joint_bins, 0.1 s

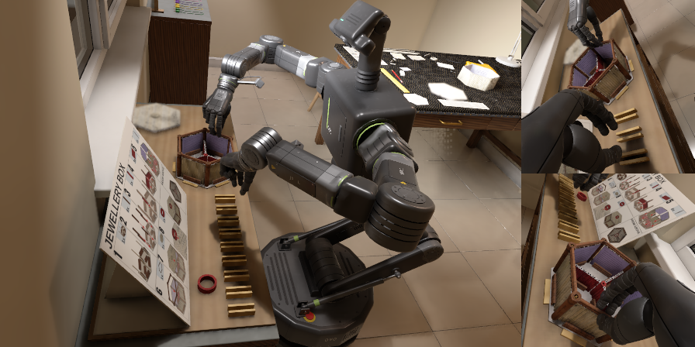R joints 94 64 -80 123 91 -50 0, 448 -140 106, 5 12 -99, 51 85 13, 3, tips 15 37 124, 24 54 125, 6 54 125, -10 43 56, -22 42 51. L joints 132 64 -116 120 119 -52 -28, 418 174 138, 0 0 -100, -26 96 0, 20, tips 15 -29 125, 24 -64 125, 6 -64 125, -10 -40 66, -21 -39 59. Torso joints 169. Base. Camera 585 923 775, -22 -76 -61, -98 17 14

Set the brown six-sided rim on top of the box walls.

128 128 128 128 128 128 128 19 128 128 128 128 128 128 128 128 128 128 128 128 128 128 128 128 128 128 128 128 128 128 53 128 128 128 128 128 128 128 128 128 128 128 128 128 128 128 128 128 128 128
